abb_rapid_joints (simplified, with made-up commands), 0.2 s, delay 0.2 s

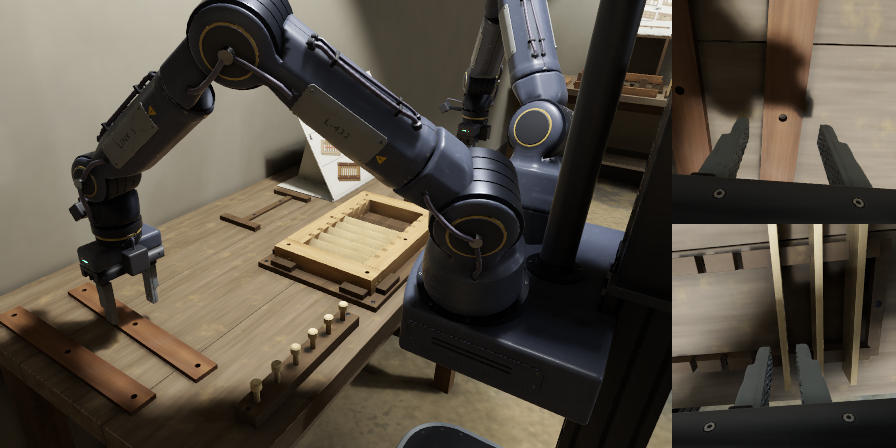R joints 16 26 -45 107 11 38 -62, 296 -512 893, 0 0 -100, 0 -100 0, 21. L joints 22 44 0 80 -24 50 -11, 519 402 866, 0 0 -100, -6 -100 0, 60. Torso joints 540. Base. Camera -97 773 1338, 48 -76 -44, -84 -55 2
T_ROB_R: MoveAbsJ [15.6,26.1,-44.6,106.6,10.9,37.7,-62.1], v10, fine, tool0;
T_ROB_R: g_MoveTo 20.8;
T_ROB_L: MoveAbsJ [22.5,44.2,0.1,79.8,-24.3,50.4,-11.3], v10, fine, tool0;
T_ROB_L: g_MoveTo 59.7;
Set_torso [540.5];
Set_base [0.0,0.0,0.0];

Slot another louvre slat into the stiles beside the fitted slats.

T_ROB_R: MoveAbsJ [19.4,30.8,-41.9,106.9,15.8,33.2,-66.1], v100, fine, tool0;
T_ROB_L: MoveAbsJ [22.5,44.2,0.1,79.8,-24.3,50.5,-11.3], v10, fine, tool0;
Set_base [0.0,0.1,0.0];
